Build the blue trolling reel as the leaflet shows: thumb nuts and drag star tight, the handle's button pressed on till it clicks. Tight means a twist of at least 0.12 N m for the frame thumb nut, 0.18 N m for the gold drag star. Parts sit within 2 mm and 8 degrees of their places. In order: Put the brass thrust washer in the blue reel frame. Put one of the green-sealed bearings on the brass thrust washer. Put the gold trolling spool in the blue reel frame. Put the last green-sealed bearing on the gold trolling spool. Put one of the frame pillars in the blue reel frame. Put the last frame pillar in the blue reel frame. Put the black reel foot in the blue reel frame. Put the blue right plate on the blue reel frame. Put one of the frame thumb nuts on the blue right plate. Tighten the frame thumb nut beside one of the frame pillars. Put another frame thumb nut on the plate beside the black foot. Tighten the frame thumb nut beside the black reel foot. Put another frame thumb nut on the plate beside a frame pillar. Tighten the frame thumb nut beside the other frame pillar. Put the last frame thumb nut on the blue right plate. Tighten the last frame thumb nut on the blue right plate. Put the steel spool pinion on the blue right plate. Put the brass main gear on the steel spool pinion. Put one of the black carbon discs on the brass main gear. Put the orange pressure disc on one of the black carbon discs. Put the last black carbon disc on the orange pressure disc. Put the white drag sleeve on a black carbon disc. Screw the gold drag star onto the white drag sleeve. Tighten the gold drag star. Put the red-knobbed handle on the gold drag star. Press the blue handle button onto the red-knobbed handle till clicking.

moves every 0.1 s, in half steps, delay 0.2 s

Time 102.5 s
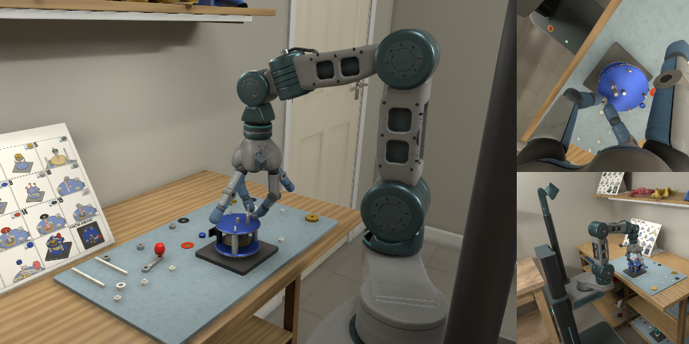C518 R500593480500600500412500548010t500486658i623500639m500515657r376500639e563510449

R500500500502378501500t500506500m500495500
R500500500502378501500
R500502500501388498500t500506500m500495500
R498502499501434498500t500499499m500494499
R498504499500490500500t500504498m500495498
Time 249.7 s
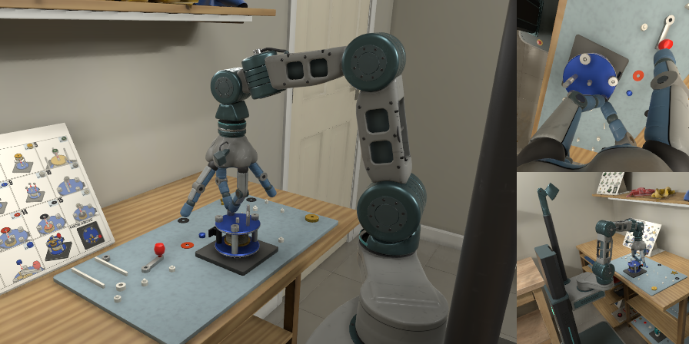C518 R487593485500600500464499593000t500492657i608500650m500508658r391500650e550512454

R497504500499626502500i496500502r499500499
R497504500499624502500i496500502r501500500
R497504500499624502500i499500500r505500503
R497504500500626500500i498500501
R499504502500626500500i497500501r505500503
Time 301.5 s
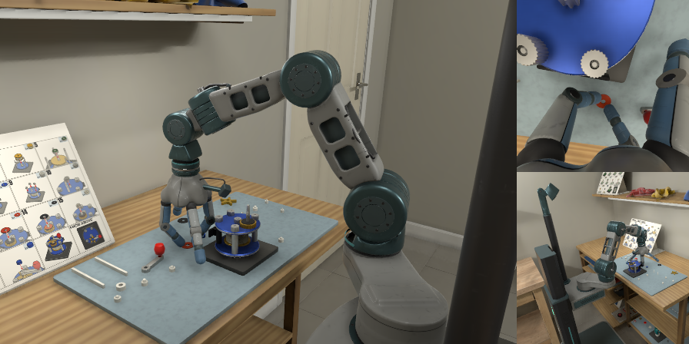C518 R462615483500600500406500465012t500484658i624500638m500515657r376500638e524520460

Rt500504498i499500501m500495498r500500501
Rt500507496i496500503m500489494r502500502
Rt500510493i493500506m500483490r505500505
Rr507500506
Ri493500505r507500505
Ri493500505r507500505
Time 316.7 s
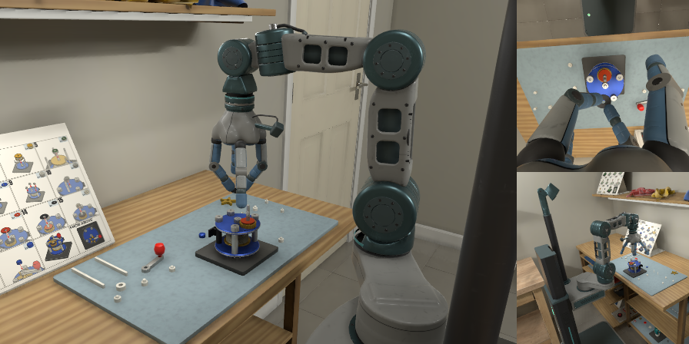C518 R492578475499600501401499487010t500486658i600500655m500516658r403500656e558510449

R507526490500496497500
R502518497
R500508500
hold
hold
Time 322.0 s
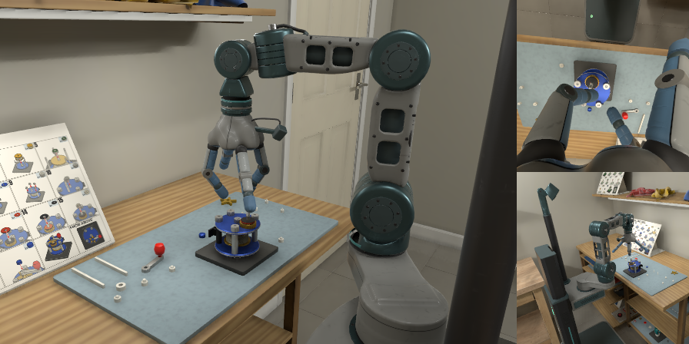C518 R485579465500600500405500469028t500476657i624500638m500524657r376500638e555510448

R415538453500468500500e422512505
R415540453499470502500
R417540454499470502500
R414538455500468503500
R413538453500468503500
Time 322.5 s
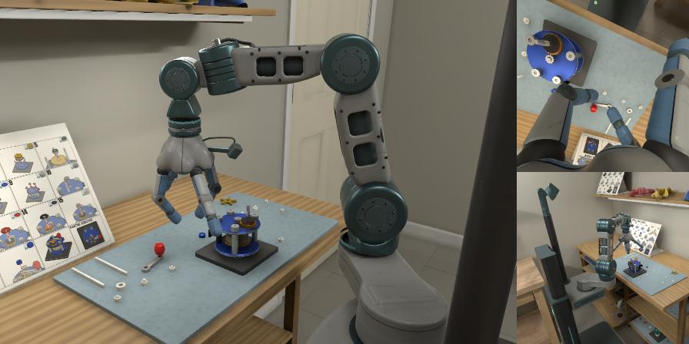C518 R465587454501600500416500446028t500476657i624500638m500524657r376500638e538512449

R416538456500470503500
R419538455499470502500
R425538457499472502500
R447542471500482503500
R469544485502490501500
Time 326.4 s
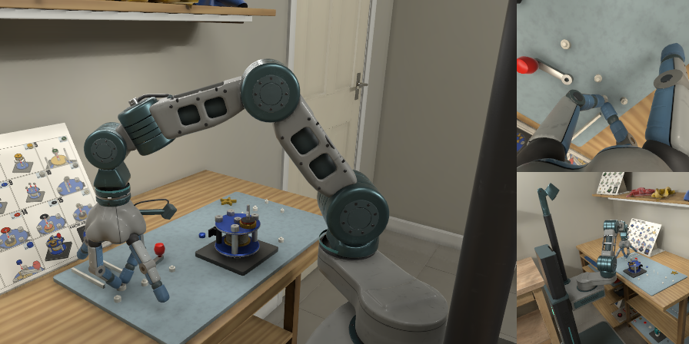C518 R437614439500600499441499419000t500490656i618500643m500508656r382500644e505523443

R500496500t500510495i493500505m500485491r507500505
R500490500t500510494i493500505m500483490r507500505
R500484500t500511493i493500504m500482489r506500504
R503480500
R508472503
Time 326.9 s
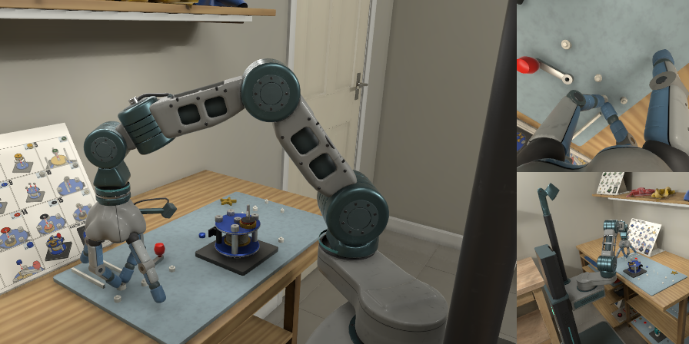C518 R437613439500600499441499419000t500491656i608500651m500509656r393500651e505523443

R516464509i496500502m500481488
R539458521i495500502
R561454532
R578452542
R586452545501500498500
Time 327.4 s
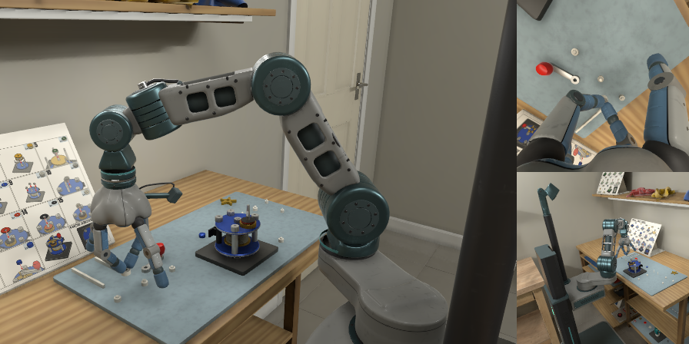C518 R441605441499600499441499419000t500491656i601500654m500509657r396500653e511520444

R589450548i499500501r501500500
R591450549
R591450549
R589450548r503500502
R589450548r504500502
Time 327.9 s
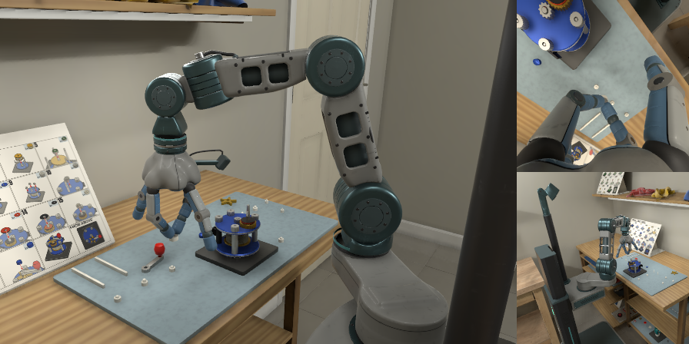C518 R463592453499600500441499419000t500491656i598500656m500509657r397500654e534513448

R591450549
R589452548
R584458544
R564482534r501500500
R542508524
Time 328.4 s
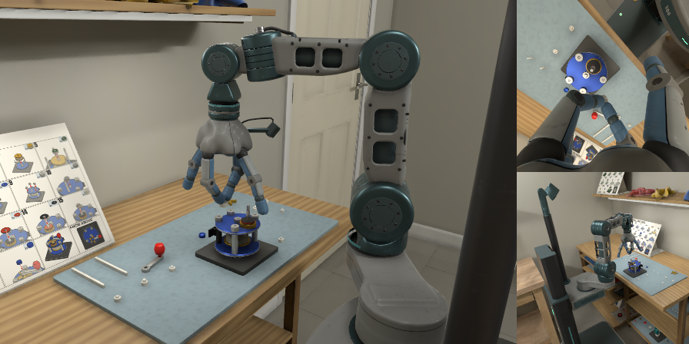C518 R488578466499600500441499419000t500491656i598500656m500509657r402500656e560510448

R521524513
R506522505
R502514501
hold
hold
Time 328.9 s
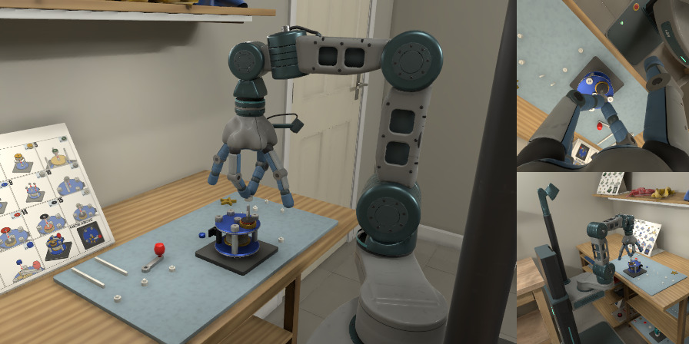C518 R496580471500600500441500419000t500491656i598500656m500509657r403500656e564510447

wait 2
R499502502500502500500
R500506503
R500510503
R500510500
R500508500
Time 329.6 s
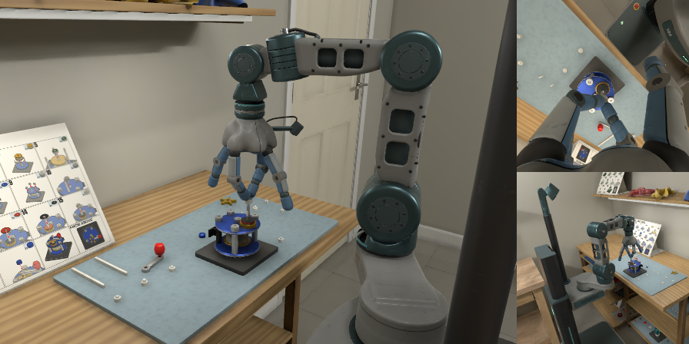C518 R496581471500600500440500420000t500491656i598500656m500509657r402500656e564510447

R500506500
hold
hold
hold
hold
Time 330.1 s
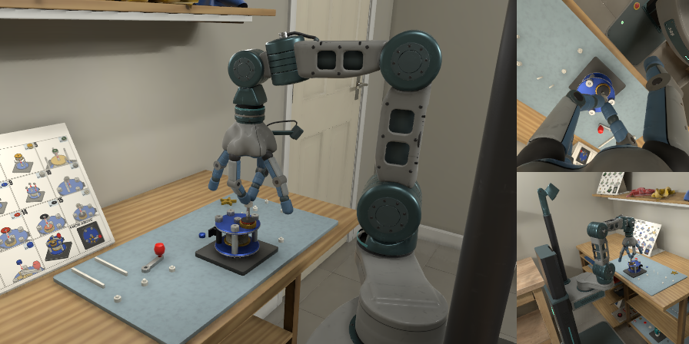C518 R496583471500600500440500420000t500491656i598500656m500509657r402500656e564510447

hold
R500506500
R498512499
Rt500507496i507500496m500487492r493500497
Rt500500499i515500491m500498497r485500492
Rt500494501i525500483m500506500r480500488
Rt500494502m500507502
Rt500494502i514500489m500508502r488500491
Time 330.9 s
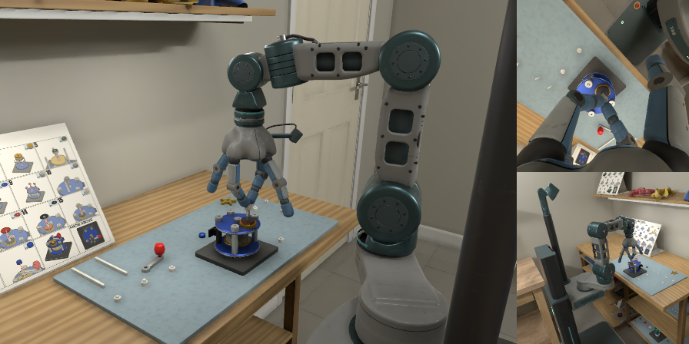C518 R496585471500600500440500420000t500490656i603500653m500509656r397500653e564510447

Rt500498501i506500495m500504501r492500493
hold
Rr496500496
hold
hold
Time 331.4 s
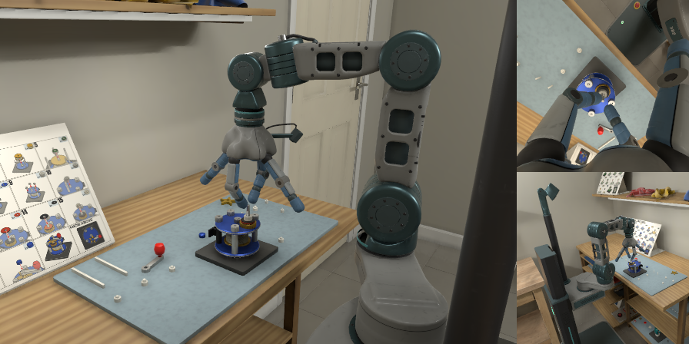C518 R496584471500600500440500420013t500484658i624500638m500516657r378500640e564510447

R499478504500502500500
R497460515500506500500t500493500m500506500
R491468546500518500500t500488500m500512500
R484490575500530500500e465504527
R481512593500538500500
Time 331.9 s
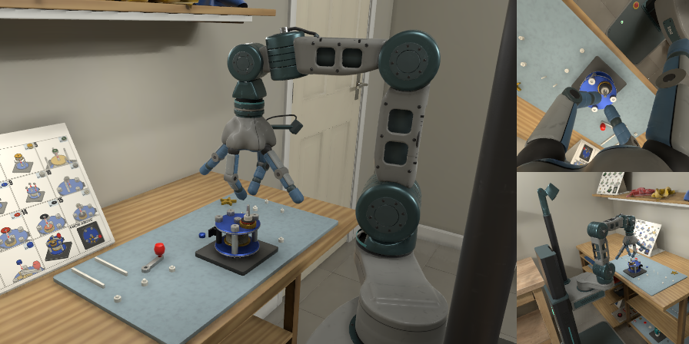C518 R495579475500600500436500423022t500479657i624500638m500520657r376500638e562510448

R482526596500540500500
R478532598502542501500
R478534598503542500500
R481534597503542500500
R478534598502540501500
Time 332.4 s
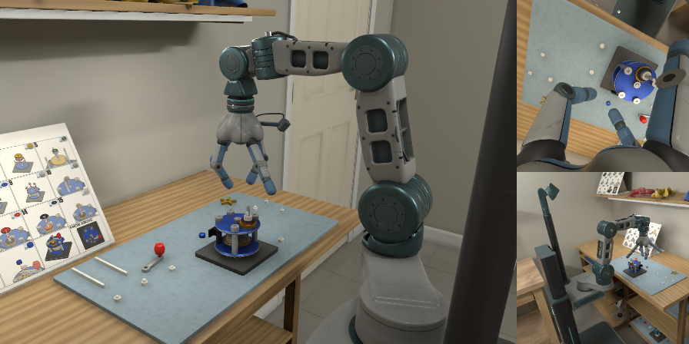C518 R491584498500600499414500448036t500473658i624500638m500528657r376500638e552512457

R478534598502540501500
R479532599502542501500
R479532599503542502500
R478534598503540502500
R480534595503540500500
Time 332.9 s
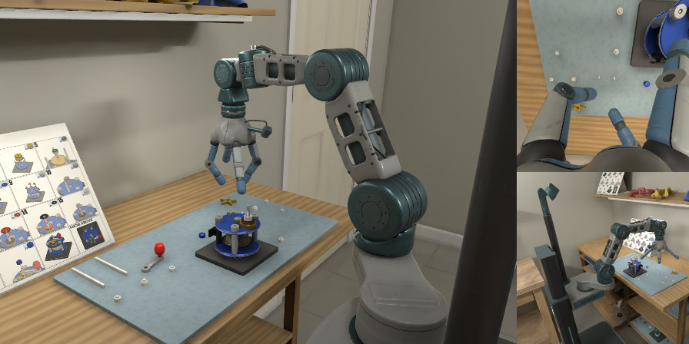C518 R485592523500600499401500483036t500473658i624500638m500528657r376500638e537520472

R481534587503538500500
R484540565502528501500
R490544540502516501500
R494538518
R496528505
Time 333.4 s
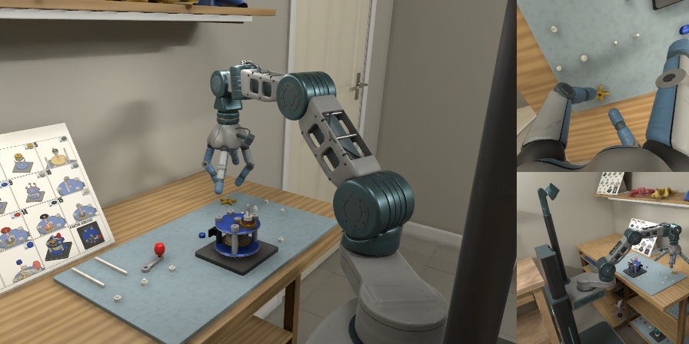C518 R481602545500600499401500514036t500473658i624500638m500528657r376500638e525533487

R498514499
hold
R500500500
hold
hold
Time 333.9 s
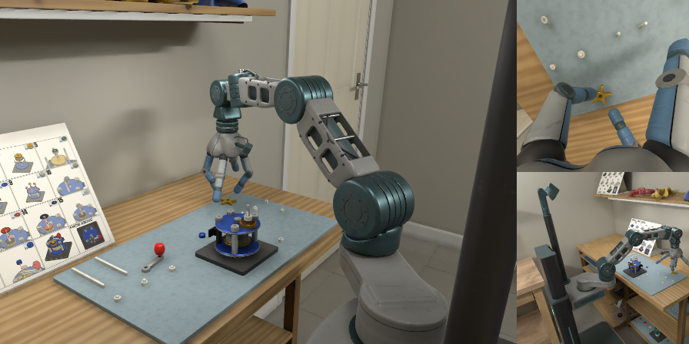C518 R480607546500600500401500515036t500473658i624500638m500528657r376500638e524535489

hold
R500518500500502500500
R502534501
R503536502
R502526501
R500514500e506508502
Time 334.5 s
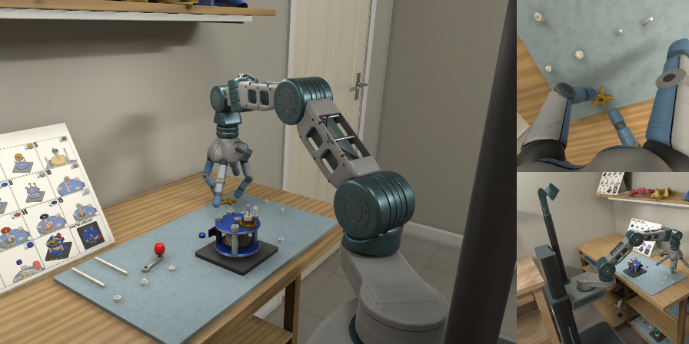C518 R481612546500600500401500516036t500473658i624500638m500528657r376500638e524536489

hold
hold
hold
hold
hold
Rt500505500m500496500
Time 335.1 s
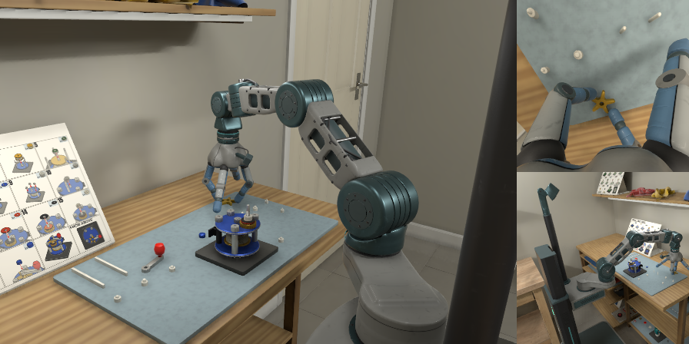C518 R481614546500600500401500516036t500473658i624500638m500528657r376500638e525537490

hold
Rt500505500m500496500
Rt500505500m500496500
Rt500505500m500496500
Rt500505500m500496500
Rt500505500m500496500
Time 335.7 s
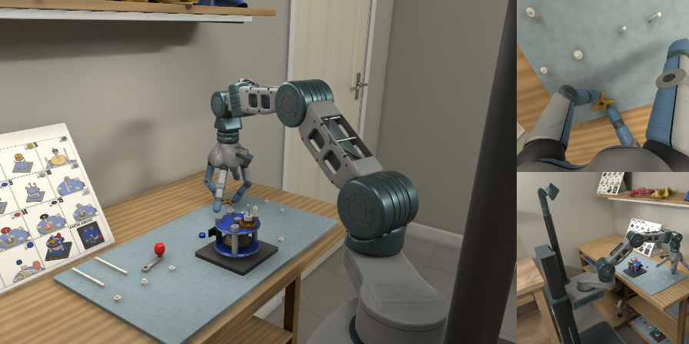C518 R481614546500600500401500516025t500479658i624500638m500523657r376500638e525537490

Rt500505500m500496500
Rt500505500m500496501
Rt500506500m500496501
Rt500501499m500495500
Rt500500499m500494499
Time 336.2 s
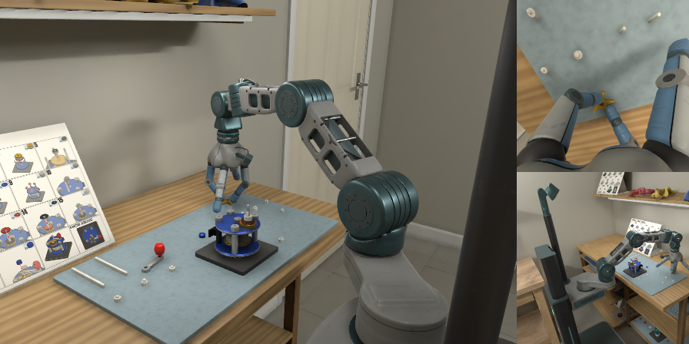C518 R481614546500600500401500516012t500486658i624500638m500518658r376500638e525537490

Rt500506497i499500501m500493496
Rt500508497i497500502m500492495r502500502
Ri497500503m500493496r503500502
Ri496500504m500493496r503500503
Rt500506497i494500505m500491496r504500503
Rt500507497i495500504m500490495r507500505
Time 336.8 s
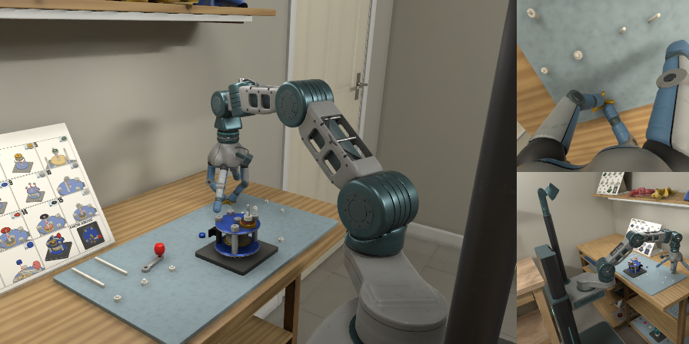C518 R481614546500600500401500516005t500490657i622500640m500514657r377500640e525537490

Rt500508496i497500502m500488494r506500504
Ri497500502m500487493r506500505
R500498500t500509495i496500503m500486493
R500494500t500510495i495500504m500485492r503500503
R500488500t500511494i495500503m500484491r503500502
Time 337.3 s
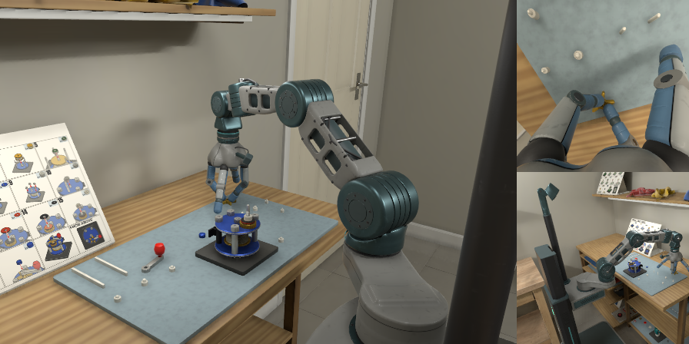C518 R481614546500600500401500516005t500490657i616500645m500514657r385500645e525537490

R498482499i495500504m500482490r502500501
R501476496500496500500t500510494i494500504m500484491r502500501
R503468490500492500500i493500504r506500503
R506464475500484500500i497500502r507500505
R510464453500468500500i497500502r507500504
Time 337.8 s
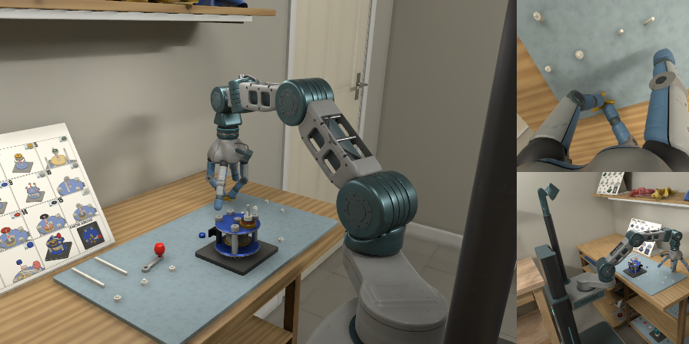C518 R481610546500600500401500515005t500490657i609500650m500514657r389500648e525536489

R514464433500456500500i496500502r507500504
R518462421500448500500t500511494i497500501m500482490r502500501
R520460415498444499500t500514492m500479487r503500501
R518460414498442499500t500516491i497500501m500476485r503500501
R518462414498442499500t500518489i495500502m500473482
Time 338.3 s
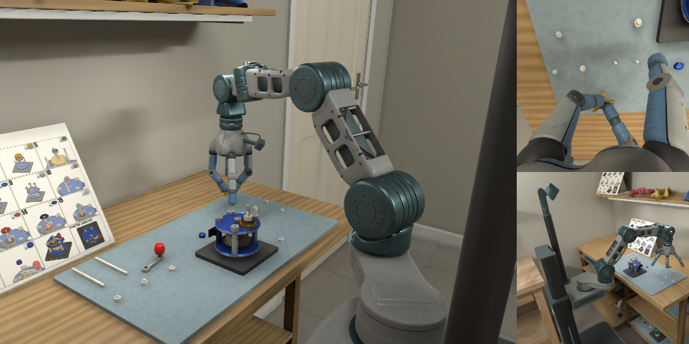C518 R484601533499600501401500484005t500490657i603500654m500514657r398500654e532526479

R518462414498444499500t500519488i496500502m500471481r503500501
R518460414498444499500i498500501m500470480r501500501
R520460415498442499500t500520487m500469479
R518460414498442499500m500469478r499500500
R518462414498442499500t500521486m500468477
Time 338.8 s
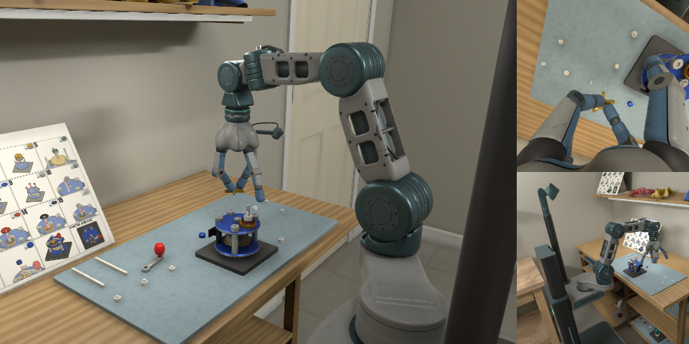C518 R489591510499600501422500437005t500490657i599500655m500514657r401500655e545516464

R518462414498442499500t500522485m500467476r501500500
R517460416498442499500
R519462417498444499500
R519466417498444499500i499500501r501500500
R515480429498452499500
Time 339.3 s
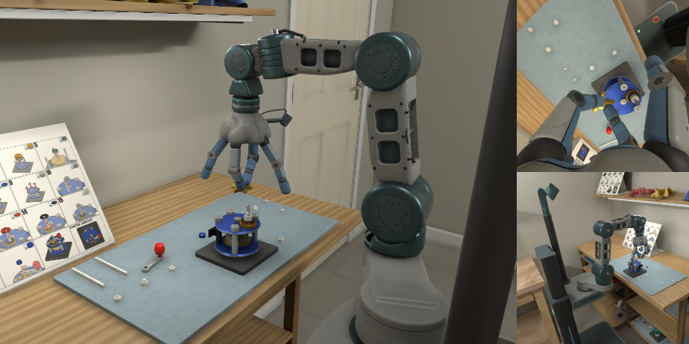C518 R495579486499600501470501405005t500491657i599500655m500514657r402500656e560510450

R511504448498466499500
R504522471498480499500
R501526488t500520487i499500500m500469479
R500518497498498499500t500517489m500472482r501500501
R500510500t500512493i498500501m500480488r502500501
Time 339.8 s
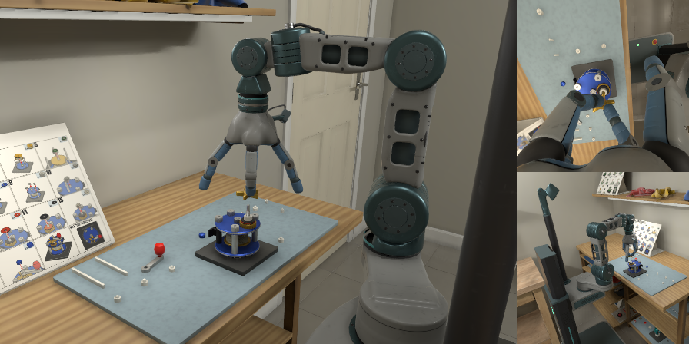C518 R498578472499600501501501400005t500491657i598500656m500514657r403500656e566510447

Rt500510495m500484491
R500500500i499500500r501500500
Rr499500500
hold
hold
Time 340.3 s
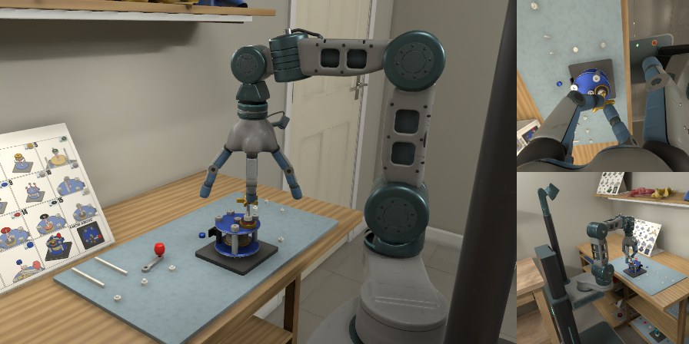C518 R498581472500600500502500400005t500491657i596500657m500514657r405500656e566510447

R500502500i502500500
R499506502
R499508502
R500508500
R502508501
R500506500i501500499
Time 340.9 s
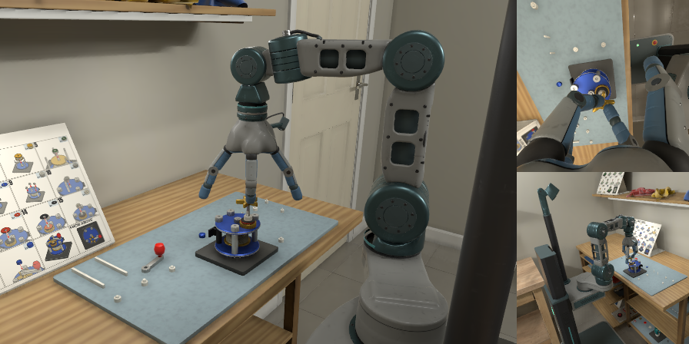C518 R498582472500600500502500400005t500491657i598500656m500514657r403500656e565510448

R500504500
hold
Ri499500500
hold
hold
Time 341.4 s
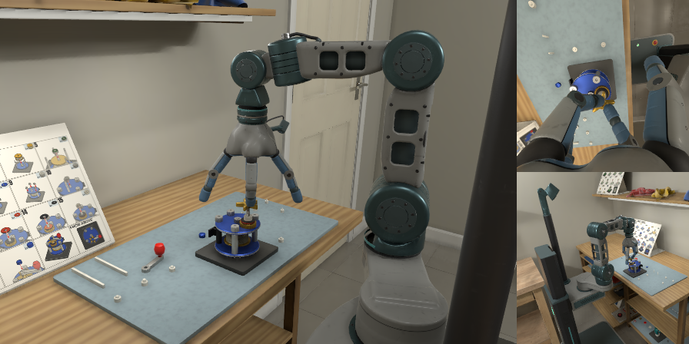C518 R498583472500600500502500400005t500491657i597500656m500514657r403500656e565510448

R500506500
R500512500
R500512500
R500510500
R500508500
R500508500
hold
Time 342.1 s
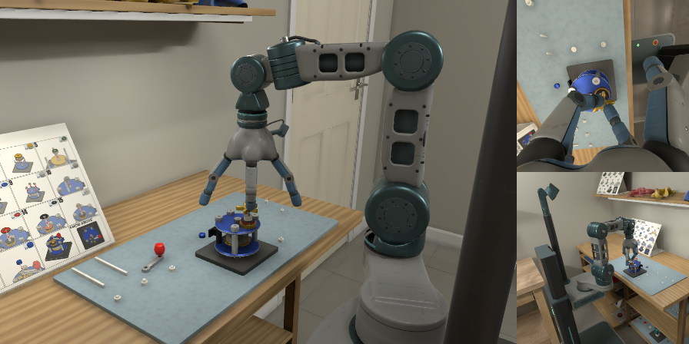C518 R498586472500600500502500400005t500491657i597500656m500514657r403500656e565510448

hold
hold
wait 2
R500504500
R500508500500508500500
R501506498500550500500
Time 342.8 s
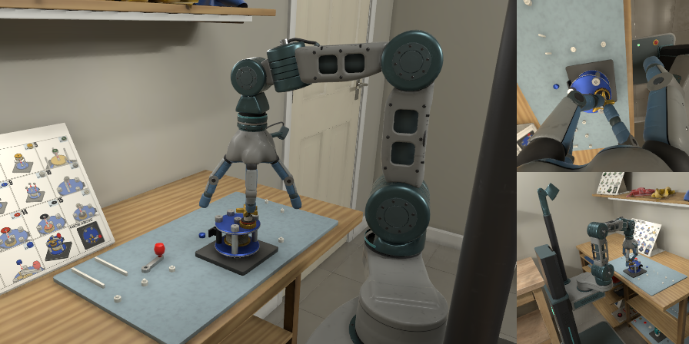C518 R498587472500600500502500400005t500491657i597500656m500514657r403500656e565510448

R501502496500594500500
R499502494500616500500t500512493m500480489
R499502494500620500500t500514491m500477486
R496502495500620500500t500517489m500474483
R496502495500620500500t500519488m500471481
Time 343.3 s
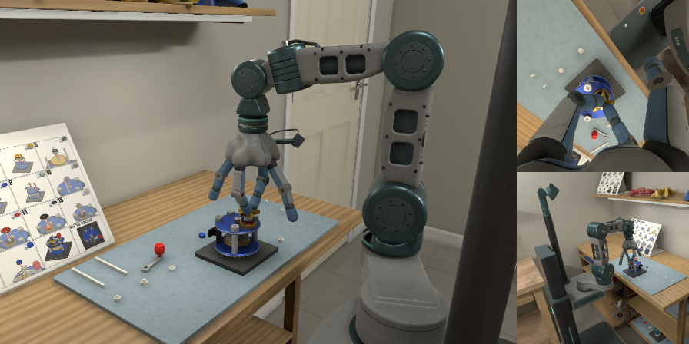C518 R498588471500600500431500427005t500490657i597500656m500514657r403500656e565510447

R495502496500620500500t500521486m500468478e498500506
R494502498500620500500t500522485m500467476
R496502499500620500500
R493502500498622499500
R494502501499622502500
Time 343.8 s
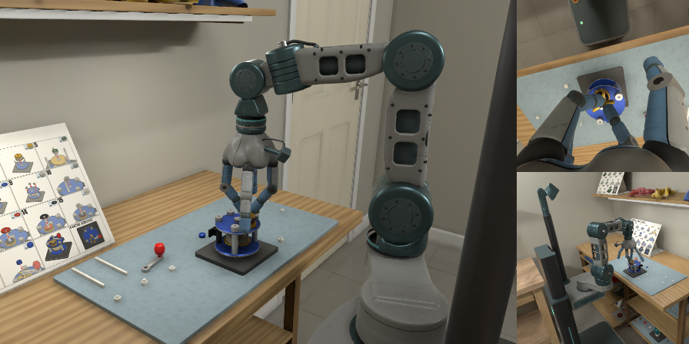C518 R497588470500600501402500517005t500490657i597500656m500514657r403500656e565510448

R496502502499620502500
R495502504500620500500
R495502504500620500500
R496502505500620500500
R498502506499620502500
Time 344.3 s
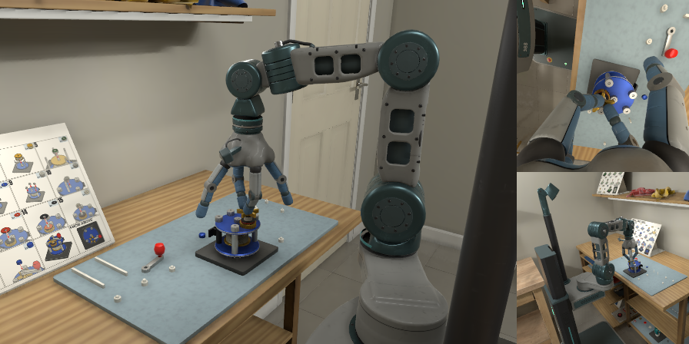C518 R495588470500600501482499598005t500490657i597500656m500514657r403500656e563510448

R499502504499620502500
R501502506500620500500e501500506
R501502506500620500500
R504502505499620502500
R505502504499620502500
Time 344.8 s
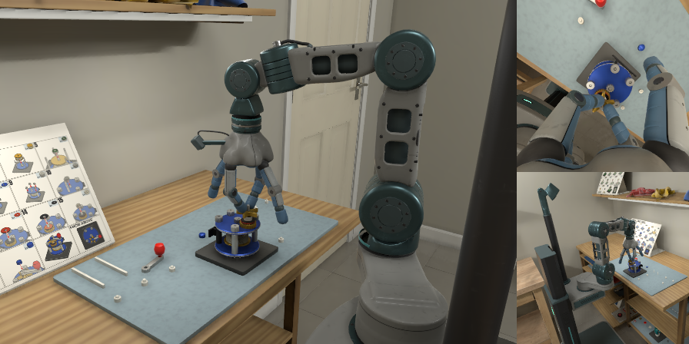C518 R495588472501600500572499569005t500490657i597500656m500514657r403500656e562510448

R503502502500612500500i501500500r499500499
R502502501500572500500t500515490i507500496m500475484r493500496
Rt500502497i515500492m500490494r482500489
Rt500493501i520500488m500502500r480500488
R498502499t500492501i518500488m500504501r481500487
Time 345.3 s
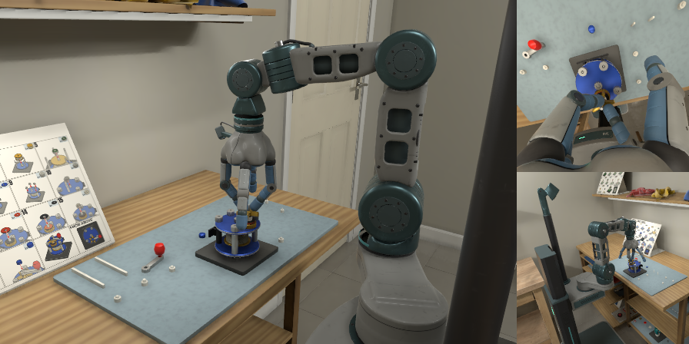C518 R496588473500600500599500489005t500490657i603500653m500514657r397500653e562510448

Rt500491502i513500490m500506501r487500490
Rt500496501i508500493r492500493
Rt500499500i505500495m500504501
Rm500503501
hold
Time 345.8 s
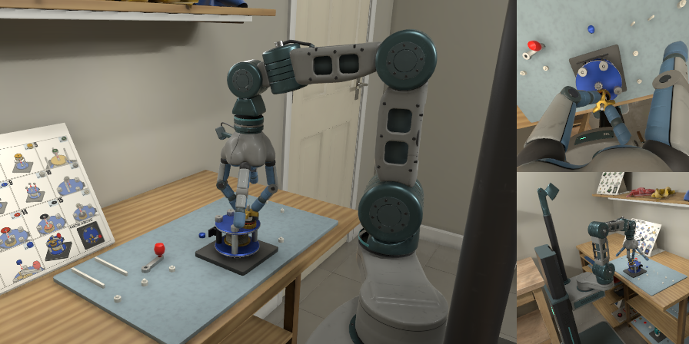C518 R496588472500600500599500490019t500481658i622500640m500519657r377500639e563510448

hold
R503492500500496500500m500499500
R503488500500486500500m500498500
R500490500500450500500
R497496500501410498500
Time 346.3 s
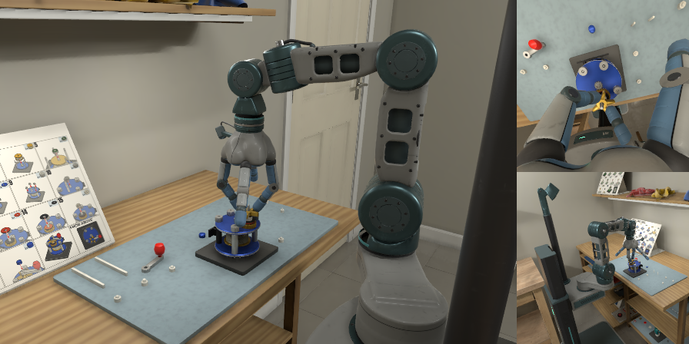C518 R496587472500600500600500492019t500482657i624500638m500520658r376500638e563510448

R496500499500390500500
R495500496500386500500
R497500498500386500500
R498500496500386500500
R498500496500388500500
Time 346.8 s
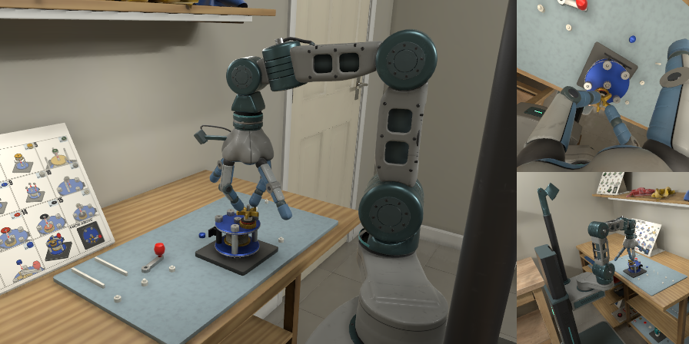C518 R495586472500600500571500570018t500482657i624500638m500518658r376500638e563510448

R499500494500388500500
R499500494500386500500
R501500496500386500500
R502500497500386500500
R502500497500388500500
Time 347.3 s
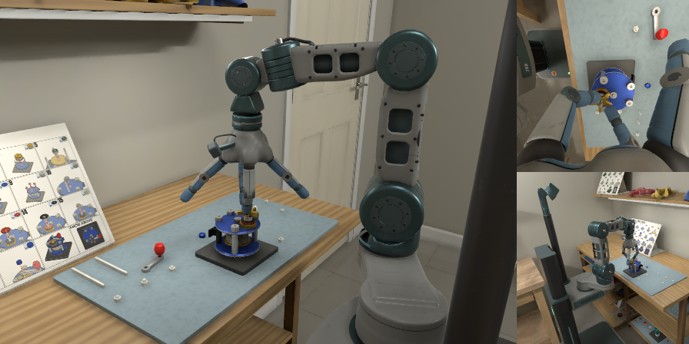C518 R495586471500600500476500597018t500482657i624500638m500518658r376500638e563510448

R502500497500388500500
R504500498501386498500
R504500498501386498500
R504500498500386500500
R506500499500386500500
